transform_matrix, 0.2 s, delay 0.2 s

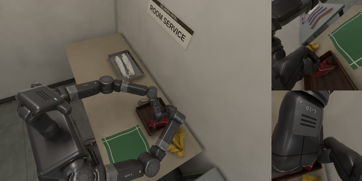R 646 -130 946, 1 0 -100, 62 78 0, 0, tips 20 47 122, 23 61 126, 4 55 125, -13 52 122, -28 54 109. L 553 -109 946, 6 -1 -100, 9 100 0, 0, tips 15 -47 121, 22 -57 125, 4 -57 125, -13 -53 122, -28 -55 109. Base. Camera 157 -323 1875, 37 43 -82, 83 -55 8
right matrix: -0.781 0.625 0.012 0.646 0.625 0.781 -0.004 -0.130 -0.012 0.004 -1.000 0.946; gripper: 0.000; thumb: 0.020 0.047 0.122; index: 0.023 0.061 0.126; middle: 0.004 0.055 0.125; ring: -0.013 0.052 0.122; little: -0.028 0.054 0.109
left matrix: -0.994 0.085 0.061 0.553 0.085 0.996 -0.008 -0.109 -0.062 -0.002 -0.998 0.946; gripper: 0.000; thumb: 0.015 -0.047 0.121; index: 0.022 -0.057 0.125; middle: 0.004 -0.057 0.125; ring: -0.013 -0.053 0.122; little: -0.028 -0.055 0.109
base: 0.000 0.000 0.000

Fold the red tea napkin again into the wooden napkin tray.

right matrix: -0.795 0.604 0.052 0.649 0.605 0.796 -0.005 -0.106 -0.045 0.027 -0.999 0.916; thumb: 0.019 0.070 0.109; index: 0.020 0.041 0.118; middle: 0.004 0.048 0.122
left matrix: -0.992 0.084 0.098 0.556 0.083 0.996 -0.016 -0.086 -0.099 -0.008 -0.995 0.917; thumb: 0.019 -0.068 0.109; index: 0.020 -0.042 0.118; middle: 0.004 -0.049 0.121; little: -0.027 -0.055 0.109
